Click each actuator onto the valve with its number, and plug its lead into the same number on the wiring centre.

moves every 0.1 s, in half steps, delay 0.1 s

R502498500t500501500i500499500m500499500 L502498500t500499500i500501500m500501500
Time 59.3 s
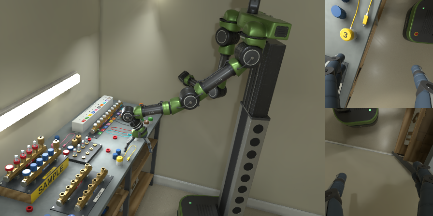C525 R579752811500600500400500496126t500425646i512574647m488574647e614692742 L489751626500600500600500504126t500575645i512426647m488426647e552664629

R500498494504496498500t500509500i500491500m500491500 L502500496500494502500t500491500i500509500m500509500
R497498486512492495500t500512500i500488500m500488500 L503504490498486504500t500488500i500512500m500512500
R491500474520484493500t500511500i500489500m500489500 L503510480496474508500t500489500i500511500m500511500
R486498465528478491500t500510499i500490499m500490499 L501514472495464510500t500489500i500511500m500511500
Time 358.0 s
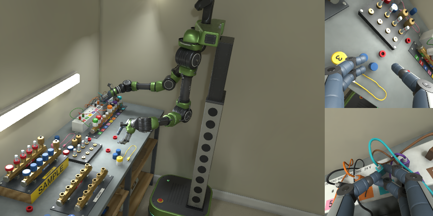C525 R404762817425565514540527588000t500496641i512515648m488495640e535710809 L459752657444582514468463587050t500534646i512467647m488467646e554720697

hold
R504520498
hold
hold
R504520496
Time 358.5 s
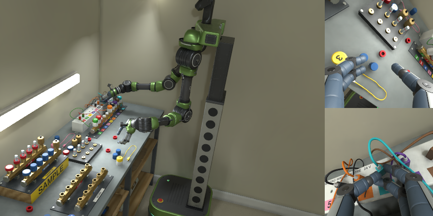C525 R404763817425564514540527588000t500497641i512515648m488495640e535709809 L459752657444582514468463587050t500534646i512467647m488467646e554720697

hold
R504522496
R504526496
hold
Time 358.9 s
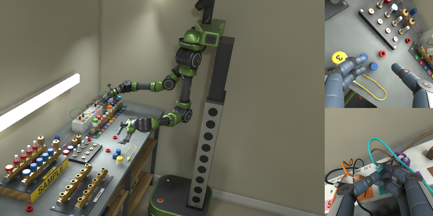C525 R404763816425564514540527588000t500497641i512515648m488495640e535709809 L459752657444582514468463587050t500534646i512467647m488467646e554720697

hold
hold
hold
hold
R504524494
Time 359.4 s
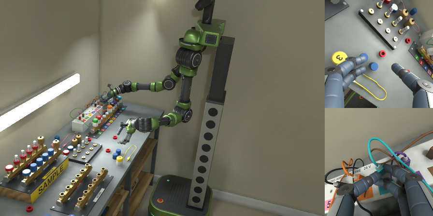C525 R404763816425564515540527588000t500497641i512515648m488495640e534709808 L459752657444582514468463587050t500534646i512467647m488467646e554720697

hold
hold
hold
hold
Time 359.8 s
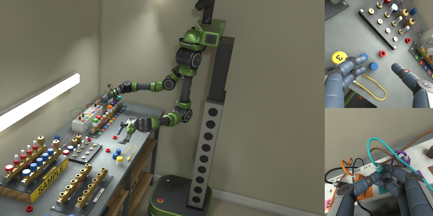C525 R404764816425565515540527588000t500497641i512515648m488495640e535709808 L459752657444582514468463587050t500534646i512467647m488467646e554720697

hold
hold
R502508498498500498500t500525483i500466482m500488493
R502500502500500500500t500510494i500480490m500502500
R502498502t500491503i500497497m500518505
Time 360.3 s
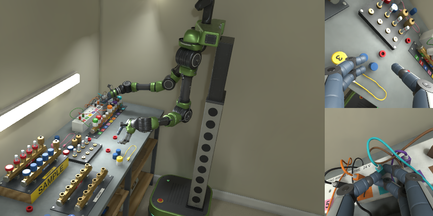C525 R404764816425565515540527588000t500497641i512515648m488495640e534709808 L459752657444582514468463587050t500534646i512467647m488467646e554720697

Rt500484504i500503498m500523506
R504498502t500482505i500504499
R504498504t500486503m500518505
Rt500495501i500501499m500518505
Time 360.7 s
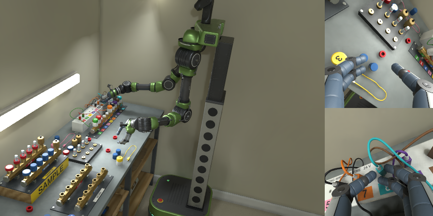C525 R404764816425565515540526588007t500487644i512518647m488504642e535710808 L459752657444582514468463587050t500534646i512467647m488467646e554720697

R504500508t500501500m500519506
R505498510t500502500m500520506
Ri500499500m500519505
Rm500518504
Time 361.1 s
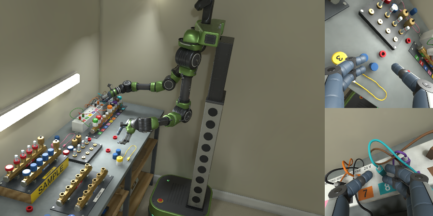C525 R404763816425564515540527588020t500479646i512520646m488514645e535710808 L459752657444582514468463587050t500534646i512467647m488467646e554720697

Rm500517504
Rm500516504
hold
hold
R514486501
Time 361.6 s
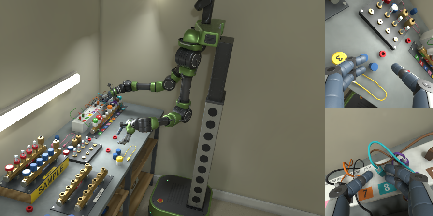C525 R404762817425564515540527588022t500480646i512519646m488519646e536710808 L459752657444582514468463587050t500534646i512467647m488467646e554720697

R522462499m500515504
R532438496
R538418494500502500500t500495500i500505500m500511500
R546408494498504494500t500487500i500513500m500506498
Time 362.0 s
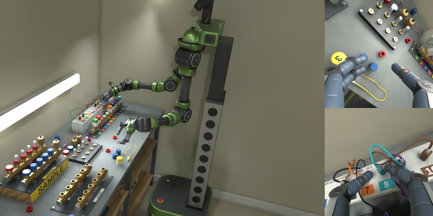C525 R407757817425565515540526588029t500480646i512519646m488533650e539712808 L459752657444582514468463587050t500534646i512467647m488467646e554720697

R554402493493508486500t500487500i500513500m500501497
R570404498489512477500m500498498
R588412503486516467500m500497499
R609430508484520461500
